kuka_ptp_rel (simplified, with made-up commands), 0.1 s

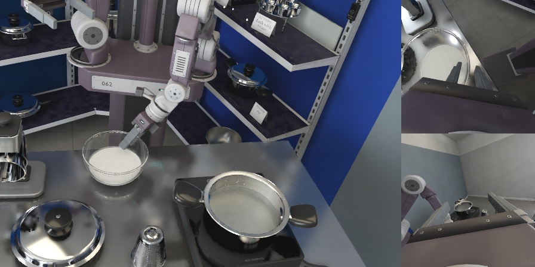R joints 69 -8 134 70 109 48, 311 -197 470, 67 74 -7, 74 -67 3, 110. L joints -19 37 136 97 28 -20, 312 -27 59, 1 -50 -87, -83 48 -29, 38. Torso joints 740. Camera 1380 -2 983, -77 15 -62, 5 98 17

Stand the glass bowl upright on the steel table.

L: PTP_REL {A1 0.65, A2 -1.50, A3 0.55, A4 -2.20, A5 0.13, A6 1.77}
